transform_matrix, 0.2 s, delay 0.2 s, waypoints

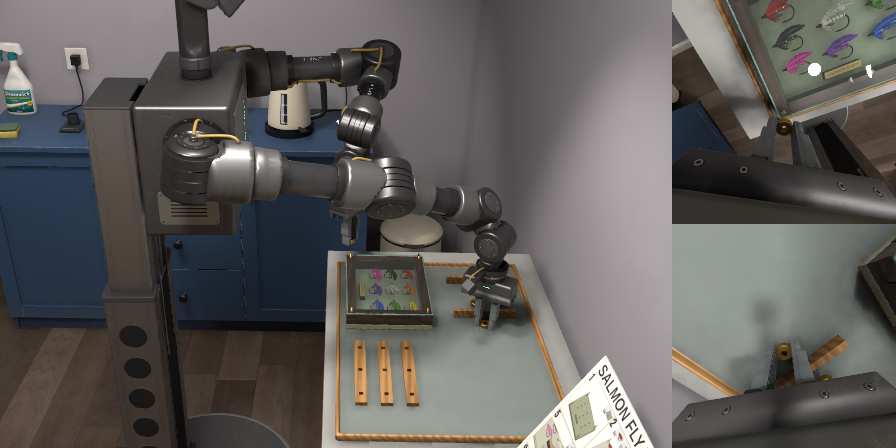R 668 -108 839, 1 0 -100, -85 52 -1, 21. L 373 120 924, 0 0 -100, -59 -81 0, 21. Base. Camera 290 -1491 1850, 3 88 -48, 100 -2 1
right matrix: -0.525 -0.851 0.006 0.668 -0.851 0.525 -0.002 -0.108 -0.002 -0.006 -1.000 0.839; gripper: 0.021
left matrix: 0.808 -0.590 -0.001 0.373 -0.590 -0.808 0.002 0.120 -0.002 -0.002 -1.000 0.924; gripper: 0.021
base: 0.000 0.000 0.000

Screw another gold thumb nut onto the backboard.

right matrix: -0.442 -0.897 0.005 0.660 -0.897 0.442 -0.002 -0.109 -0.001 -0.006 -1.000 0.874; gripper: 0.000
left matrix: 0.811 -0.585 -0.001 0.373 -0.585 -0.811 0.002 0.120 -0.002 -0.001 -1.000 0.924; gripper: 0.000
base: 0.000 0.000 -0.001
